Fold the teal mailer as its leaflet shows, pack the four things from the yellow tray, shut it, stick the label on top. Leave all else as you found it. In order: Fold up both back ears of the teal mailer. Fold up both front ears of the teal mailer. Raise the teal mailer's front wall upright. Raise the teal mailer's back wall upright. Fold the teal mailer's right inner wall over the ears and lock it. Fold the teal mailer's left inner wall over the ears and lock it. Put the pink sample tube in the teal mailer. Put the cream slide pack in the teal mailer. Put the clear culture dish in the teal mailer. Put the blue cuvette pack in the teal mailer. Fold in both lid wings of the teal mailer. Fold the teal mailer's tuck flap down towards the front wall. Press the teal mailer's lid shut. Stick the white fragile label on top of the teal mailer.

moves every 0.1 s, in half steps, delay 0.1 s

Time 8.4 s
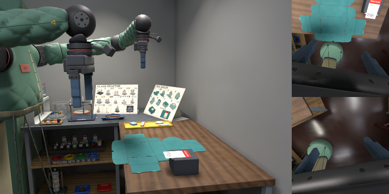C508 R453527414500600500499500400110e335489372 L494508557499600500499500400110e448467675

L484506484489492509500e506506489
L479508481486488510500e506508489
L476510475483484513500e505510491
L474508470480480517500e505512491
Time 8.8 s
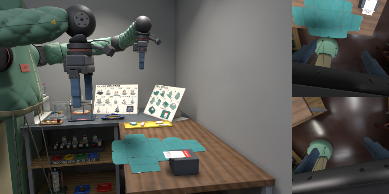C508 R454527414500600500499500400110e335489372 L491510554494599492506492400110e448468676

L469506465478478522500e504512493
L467504460475474525500e504512495
L466500457474470529500e503512497
L464496455474466534500e503514499
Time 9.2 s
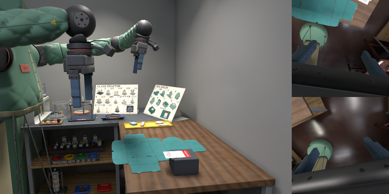C508 R454527414500600500499500400110e335489372 L486512545481595474525479405110e448469677

L467490453473462538500e502516501
L472484451474458542500e501516503
L476478450474452548500e504522499
L483472450474450555500e504524499
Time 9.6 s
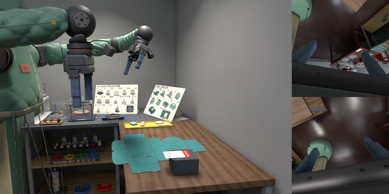C508 R453527414500600500499500400110e335489372 L479510535468580449557474422110e447470680

L493468456475448557500e501520503
L507466460478446562500e501522503
L520462464478444568500e501522504
L533464471478440575500e501522504
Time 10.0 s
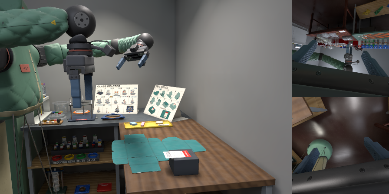C508 R453527414500600500499500400110e335489372 L478504524464553423589495455110e446473683

L545470479481440578500e501524504
L559478488482440580500e500524506
L571490500483438585500e500526506
L580504511484438587500e501526504
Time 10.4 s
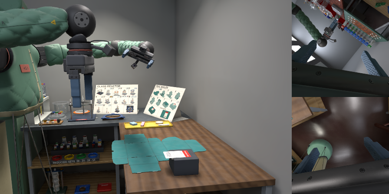C508 R454527414500600500499500400110e335489372 L488498518482523404588548495110e445475686

L589522523485438590500e501526503
L591538536485438590500e501524503
L590556548487436592500
L580570558487436591500
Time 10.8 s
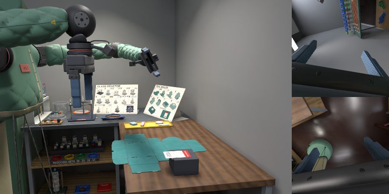C508 R454527414500600500499500400110e335489372 L508503523518512402533593517110e443479690

L571588567488436589500
L557600576489436587500
L544612584490434587500
L529620592492434584500
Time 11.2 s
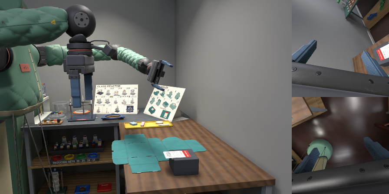C508 R453527414500600500499500400110e335488372 L524523537550528418459591506110e441483694

L521624604492430584500e499516502
Re516502501 L514620612491428579500e499518504
L509612614491428573500e498526506
Re516510501 L501610614493428567500e496532505
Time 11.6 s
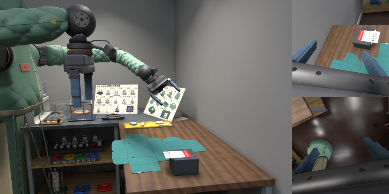C508 R454527414500600500499500400110e335488372 L530550558559559444419548466110e439487698

L491594606493430561500e496532505
L479588603494432557500e496530505
L470580598498436552500e497532503
L464570585500442546500e497532503
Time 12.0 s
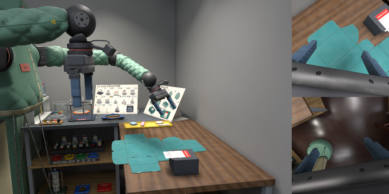C508 R454527414500600500499500400110e335489372 L528573583547583470437508423110e436493703

L460560577501446542500
L456554570502450540500
L457544562503456537500
L460538552505460531500
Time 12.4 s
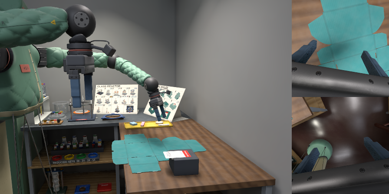C508 R453527414500600500499500400110e335489372 L520587600526595485474492404110e434498706

L462528545506466527500
L467522538505472523500
L471516531503478518500
L477512524502482513500
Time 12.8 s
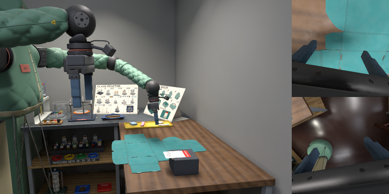C508 R454527414500600500499500400110e335489372 L512595609508599494502493400110e432501708

L484508518503488511500
L490504511502494507500
L494500504501496503500
hold
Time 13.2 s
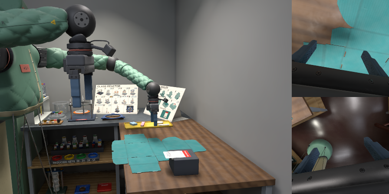C508 R453527414500600500499500400110e335489372 L509597613500600496513496401110e431502709

L497496501
hold
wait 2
L497496501
L496494501
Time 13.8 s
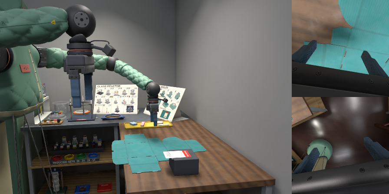C508 R453527414500600500499500400110e335489372 L509597613500600496514496401110e431502709

hold
hold
hold
R515516538
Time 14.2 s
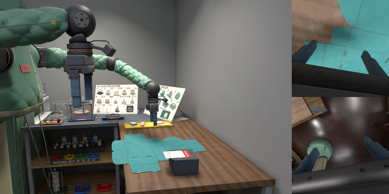C508 R453527414500600500499500400110e335489372 L508597613500600496514496401110e431502709

R533534574500498500496
R541542587500496500500
R541542587
R538542584502498501497e584518519
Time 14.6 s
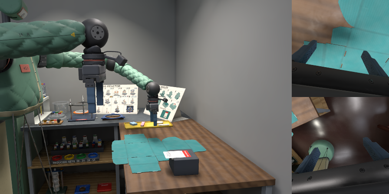C508 R461535429499600500500500400106e345492374 L508597613500600496514496401110e431502709

R537540586503496499495
R538538584
R538540584500498500500
R540540584500498500500
